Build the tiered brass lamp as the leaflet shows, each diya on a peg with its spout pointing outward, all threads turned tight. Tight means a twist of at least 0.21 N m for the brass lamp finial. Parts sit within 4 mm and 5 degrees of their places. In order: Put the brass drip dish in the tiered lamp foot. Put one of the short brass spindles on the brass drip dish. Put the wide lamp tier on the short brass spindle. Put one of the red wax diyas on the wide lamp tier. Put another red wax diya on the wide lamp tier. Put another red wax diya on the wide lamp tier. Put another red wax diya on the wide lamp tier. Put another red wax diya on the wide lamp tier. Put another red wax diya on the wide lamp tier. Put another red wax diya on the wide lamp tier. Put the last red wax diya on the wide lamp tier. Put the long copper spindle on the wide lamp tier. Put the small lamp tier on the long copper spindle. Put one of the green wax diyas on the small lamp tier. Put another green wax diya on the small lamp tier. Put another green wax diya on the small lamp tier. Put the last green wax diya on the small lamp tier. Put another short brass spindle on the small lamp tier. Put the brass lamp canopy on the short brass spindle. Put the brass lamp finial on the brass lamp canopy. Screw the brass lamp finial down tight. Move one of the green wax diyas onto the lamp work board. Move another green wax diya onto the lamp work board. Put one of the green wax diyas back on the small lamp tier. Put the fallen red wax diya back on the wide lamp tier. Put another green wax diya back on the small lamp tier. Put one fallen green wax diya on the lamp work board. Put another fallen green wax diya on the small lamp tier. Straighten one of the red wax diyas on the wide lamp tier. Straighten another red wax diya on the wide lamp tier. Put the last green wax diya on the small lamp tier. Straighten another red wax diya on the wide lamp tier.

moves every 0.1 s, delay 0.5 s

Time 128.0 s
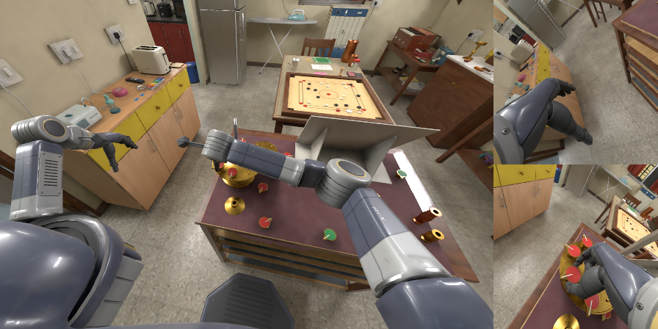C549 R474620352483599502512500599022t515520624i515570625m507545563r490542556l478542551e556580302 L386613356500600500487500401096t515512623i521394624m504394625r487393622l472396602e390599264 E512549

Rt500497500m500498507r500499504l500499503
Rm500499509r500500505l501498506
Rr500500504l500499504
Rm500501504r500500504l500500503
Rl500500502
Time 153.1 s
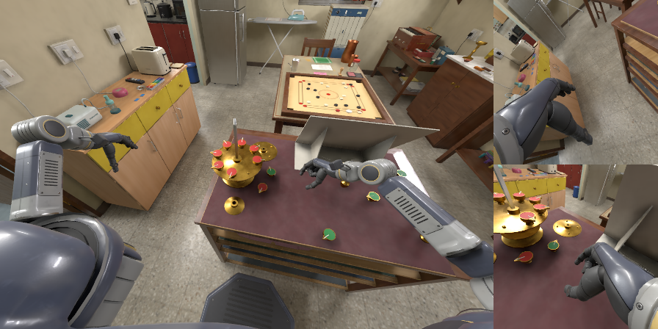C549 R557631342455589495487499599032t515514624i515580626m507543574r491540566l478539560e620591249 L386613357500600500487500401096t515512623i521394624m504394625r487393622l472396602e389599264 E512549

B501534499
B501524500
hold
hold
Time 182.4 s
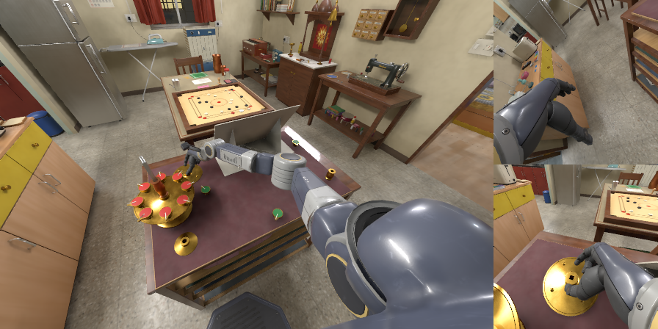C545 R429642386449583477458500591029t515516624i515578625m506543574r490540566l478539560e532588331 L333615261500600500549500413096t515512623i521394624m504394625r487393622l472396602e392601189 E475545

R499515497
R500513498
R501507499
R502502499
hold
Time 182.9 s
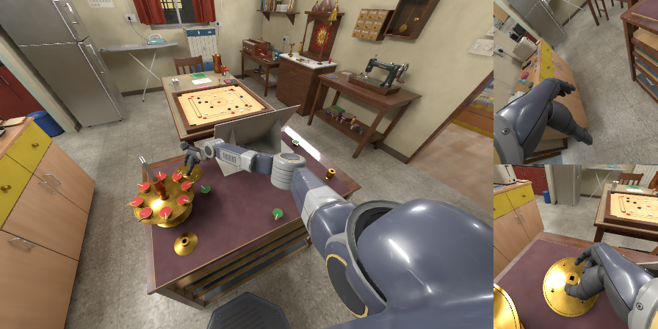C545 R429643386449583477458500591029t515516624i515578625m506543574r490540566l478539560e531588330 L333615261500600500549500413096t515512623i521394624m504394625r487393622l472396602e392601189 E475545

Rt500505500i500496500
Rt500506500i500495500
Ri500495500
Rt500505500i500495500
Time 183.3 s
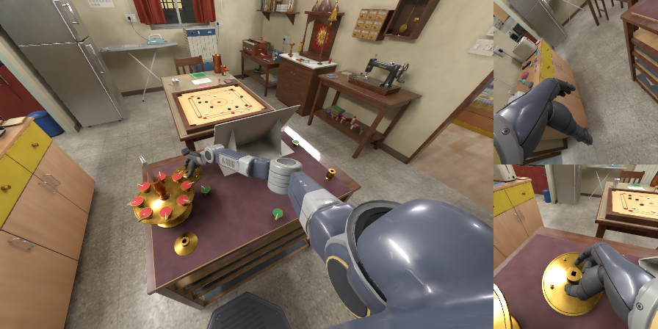C545 R429649385449583477458500591029t515516624i515578625m506543574r490540566l478539560e529591329 L333615261500600500549500413096t515512623i521394624m504394625r487393622l472396602e392601189 E475545

Rt500504500i500495500
Rt500504500i500495500
Rt500499500i500495500
Rt500504499i501495499
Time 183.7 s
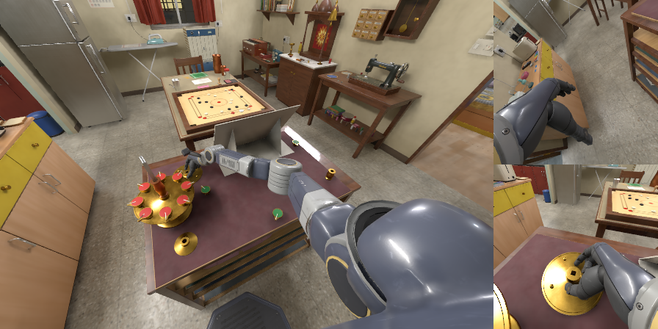C545 R429649385449583477458500591025t515519624i515575625m506543574r490540566l478539560e529591329 L333615261500600500549500413096t515512623i521394624m504394625r487393622l472396602e392601189 E475545

Rt501514496i502486496m500500498r500500498l501501498
Rt502524493i503478493m500500497r500500497
Rt502526492i503476492m500500497l501501497
Rt502526492i503476492m500500497r500500497l501500497
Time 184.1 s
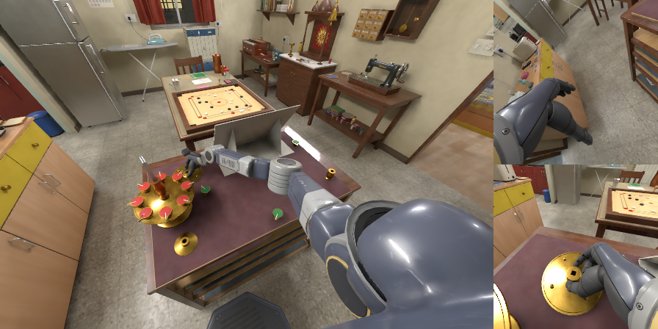C545 R429649385449583477458500591018t515524625i515570626m506543574r490540566l478539560e529591329 L333615261500600500549500413096t515512623i521394624m504394625r487393622l472396602e392601190 E475545

Rm500500497r500500497
Rm500500497l500500498
Rm500500497r500500497l500500498
hold
Rm500500497r500501497l500501498
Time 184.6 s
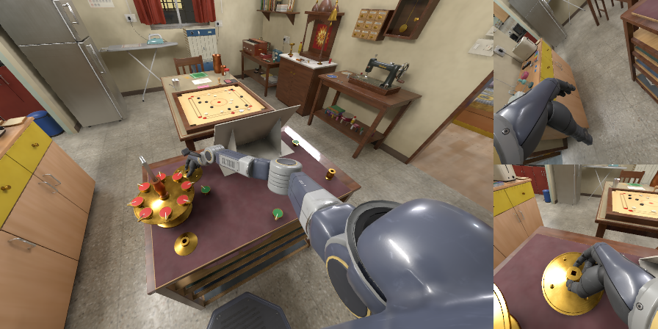C545 R429649385449583477458500591015t515525624i515568625m507543571r490540563l479540557e529591329 L333615261500600500549500413096t515512623i521394624m504394625r487393622l472396602e392601189 E475545

hold
R503499500m500500497l500501498
Rm500501498r499501498l500501498
hold
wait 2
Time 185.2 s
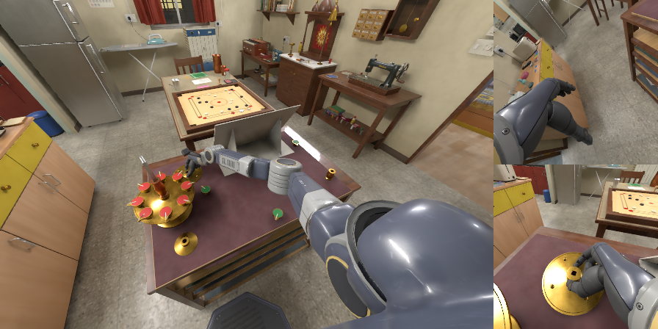C545 R429649385449583477458500591015t515525624i515568625m507544566r490541558l479540553e529591329 L333615261500600500549500413096t515512623i521394624m504394625r487393622l472396602e392601189 E475545

R502492499
R502484499
R501471499
R501460498e508479510
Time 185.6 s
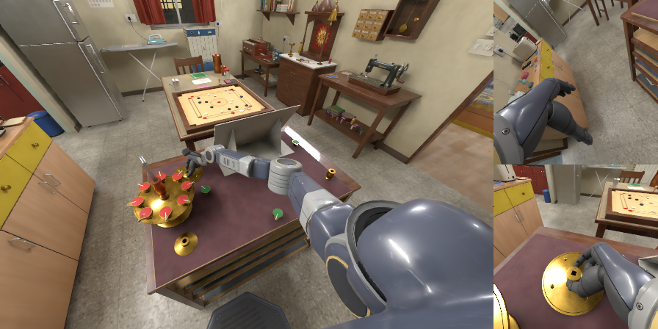C545 R429649385449583477458500591016t515525624i515568625m507544564r490542556l478541551e529591329 L333615261500600500549500413096t515512623i521394624m504394625r487393622l472396602e392601189 E475545

R502451499e508474511
R502447499e508473509
R501446499e504473508
R501446499e503474506
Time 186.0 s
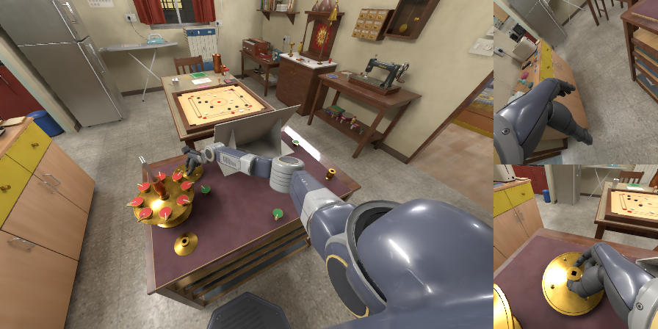C545 R429645385449583477458500591016t514526624i515568625m507544564r490542556l478542551e531590329 L333615261500600500549500413096t515512623i521394624m504394625r487393622l472396602e392601189 E475545

R501446498e501474505
R502446498e499475504
R502446497e498473503
R502447495e498472502
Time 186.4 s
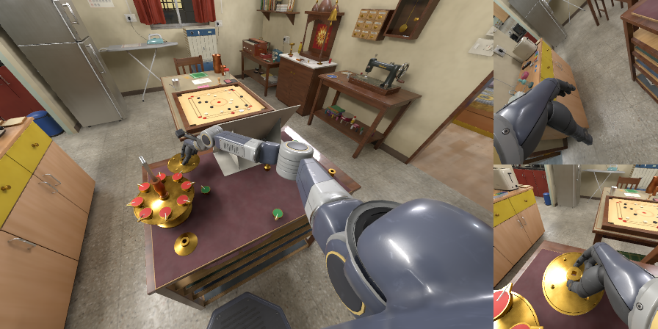C545 R429625385449583477459500591016t514526624i515568625m507544564r490542556l478542551e535580334 L333615261500600500549500413096t515512623i521394624m504394625r487393622l472396602e392601189 E475545

R502448490
R502450484
R501454474
R501461466e505476499
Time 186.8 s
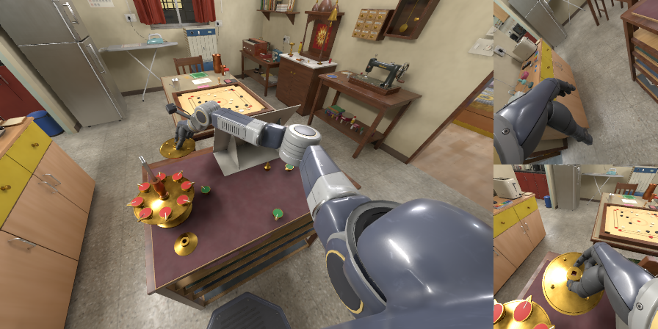C545 R429600385449583477459500591016t514526624i515568625m507544564r490542556l478542551e537565336 L333615261500600500549500413096t515512623i521394624m504394625r487393622l472396602e392601189 E475545

R500471461e508478498
R501481460e508484498
R501490466500500500500e506490498
R501495476
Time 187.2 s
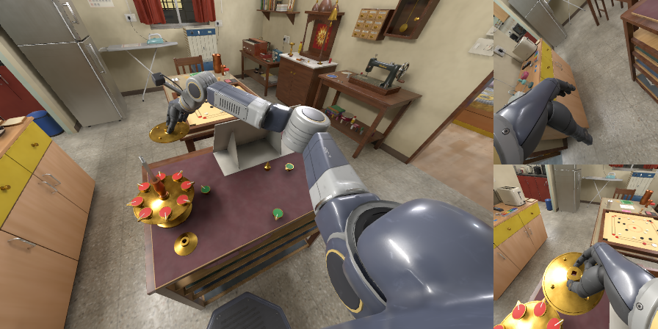C545 R429581380449583477459500591016t514526624i515568625m507544564r490542556l478542551e538557336 L333615261500600500549500413096t515512623i521394624m504394625r487393622l472396602e392601189 E475545

R501498488
hold
R502499499
hold
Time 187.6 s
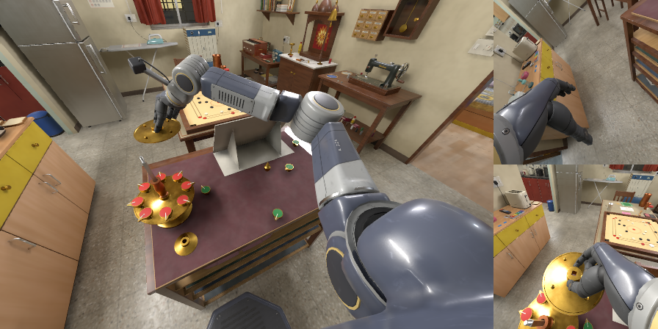C545 R428570363449583477459500591016t514526624i515568625m507544564r490542556l478542551e541548336 L333615261500600500549500413096t515512623i521394624m504394625r487393622l472396602e392601189 E475545

R502498497
R501498489
R500498478
R499498467t505525492m500501499r500501500
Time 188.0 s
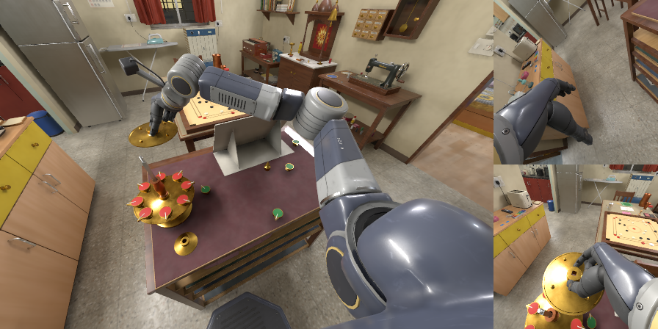C545 R428570359449583477459500591016t514526624i515568625m507544564r490542556l478542551e542546335 L333615261500600500549500413096t515512623i521394624m504394625r487393622l472396602e391601189 E475545

R499498460500501500500e498489498
R498498460e496487497
R499499465e494492498
R500505477e495498499
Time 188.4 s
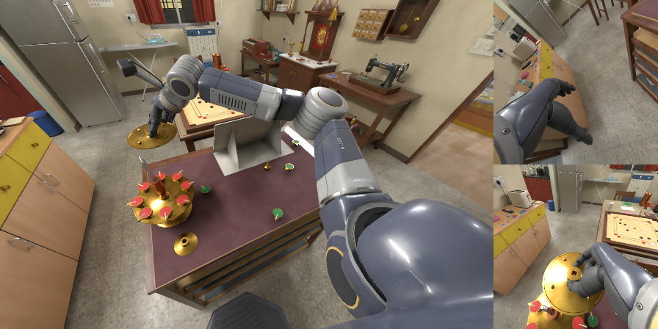C545 R428570356449583477459500591016t514526624i515568625m507544564r490542556l478542551e543546335 L333615261500600500549500413096t515512623i521394624m504394625r487393622l472396602e391601189 E475545

R501510490e497501500
R502514497
R502514499
R502515499
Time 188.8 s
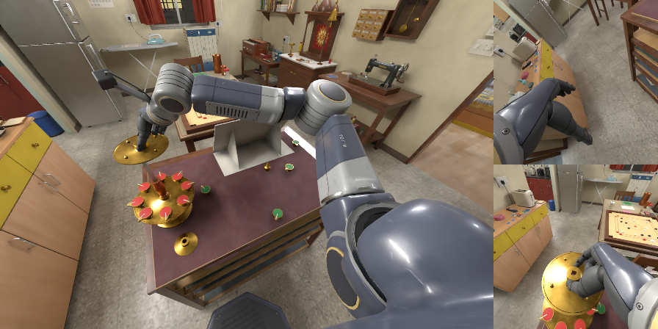C545 R426570340449583478460499592016t516525624i515568625m507545563r490543556l478542551e542542335 L333615261500600500549500413096t515512623i521394624m504394625r487393622l472396602e392601190 E475545

R502513499
R502507499
hold
hold
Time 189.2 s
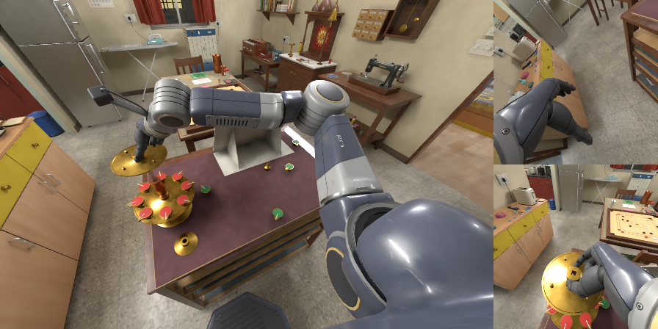C545 R426576336449583478460500592016t516525624i515568625m507545563r490543556l478542551e541542334 L333615261500600500549500413096t515512623i521394624m504394625r487393622l472396602e392601189 E475545

Rt502524492i504475491
hold
hold
hold
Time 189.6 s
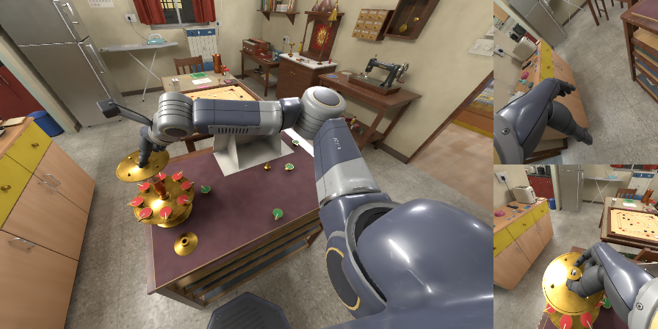C545 R426580336449583478460499592016t516526624i515568625m507545563r490543556l478542551e541545335 L333615261500600500549500413096t515512623i521394624m504394625r487393622l472396602e392601189 E475545

R501497499
hold
hold
hold
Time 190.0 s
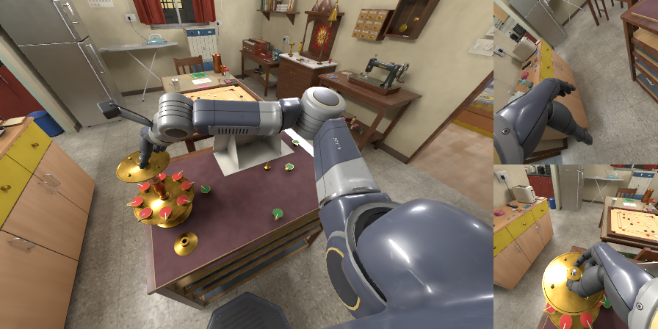C545 R426581336449583478460500591016t515526624i515568625m507545563r490543556l478542551e541546335 L333615261500600500549500413096t515512623i521394624m504394625r487393622l472396602e392601189 E475545

R502507499
R502516499e499506501
R502527499e500511502
R501531499e500518503
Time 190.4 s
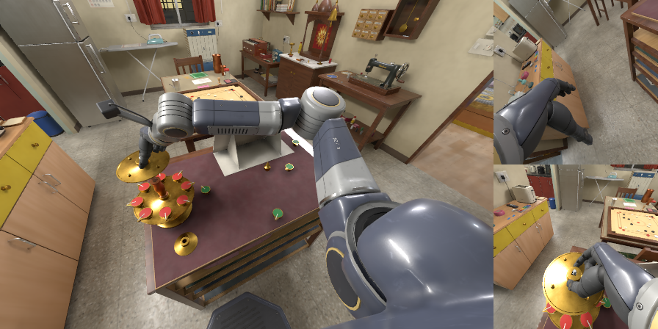C545 R426581336449583478460500591016t515526624i515568625m507545563r490543556l478542551e541546335 L333615261500600500549500413096t515512623i521394624m504394625r487393622l472396602e392601189 E475545

R501529499e497517502
R501524498e497512501
R501516498e499510501
R501511498t503519495i503481495e500508501
